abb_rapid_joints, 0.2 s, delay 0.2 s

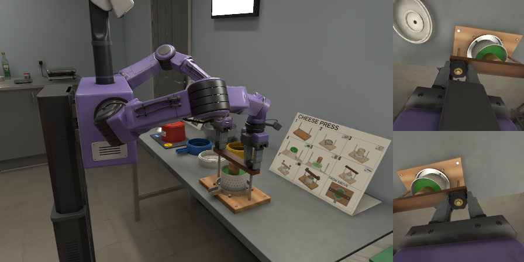R joints 119 42 54 97 -44 -88 -121, 528 -214 175, -1 0 -100, 20 -98 0, 40. L joints 122 7 55 89 -32 -78 94, 486 -9 175, 0 1 -100, 14 -99 -1, 39. Torso joints 773. Base. Camera 43 -1067 620, 29 90 -32, 95 -30 1
T_ROB_R: MoveAbsJ [119.5,42.2,54.4,96.7,-43.6,-88.2,-120.7], vmax, fine, tool0;
T_ROB_R: g_MoveTo 39.9;
T_ROB_L: MoveAbsJ [121.8,7.1,55.4,88.5,-32.0,-77.8,93.5], vmax, fine, tool0;
T_ROB_L: g_MoveTo 39.4;
Set_torso [772.9];
Set_base [0.0,0.0,0.0];

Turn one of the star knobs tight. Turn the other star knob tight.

T_ROB_R: MoveAbsJ [127.6,36.1,42.5,96.4,-38.2,-79.6,-65.9], vmax, fine, tool0;
T_ROB_R: g_MoveTo 0.3;
T_ROB_L: MoveAbsJ [111.5,12.7,67.3,88.5,-41.5,-88.2,41.5], vmax, fine, tool0;
T_ROB_L: g_MoveTo 0.0;
